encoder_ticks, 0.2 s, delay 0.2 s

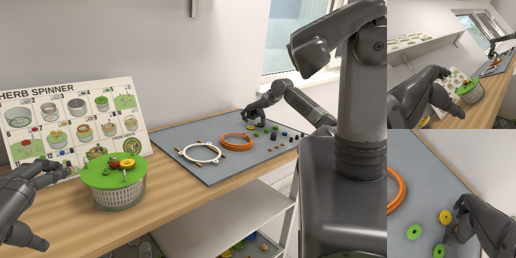R joints 137 118 -97 89 76 -77 -7, 280 -715 24, 0 0 -100, 91 -41 0, 30, tips 16 16 107, 16 78 108, 6 43 74, -10 40 66, -22 39 60. L joints 121 65 -109 98 6 48 90, 502 156 182, 15 -75 -64, -12 63 -76, 96, tips 15 12 123, 21 -106 124, 4 -106 125, -13 -107 122, -28 -104 102. Torso joints 174. Base. Camera 182 385 467, 30 -86 -40, -94 -34 2
3604,3392,940,3060,2918,1167,1963,30,16,16,107,16,78,108,6,43,74,-10,40,66,-22,39,60,3425,2790,803,3163,2113,2593,3078,96,15,12,123,21,-106,124,4,-106,125,-13,-107,122,-28,-104,102,174,0,0,2048

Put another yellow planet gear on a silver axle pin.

3601,3403,918,3077,2915,1190,1974,29,16,16,107,16,78,107,6,43,74,-10,40,66,-21,39,60,3425,2790,803,3164,2113,2593,3077,96,15,12,123,21,-106,124,4,-106,125,-13,-107,122,-28,-104,102,174,0,0,2048
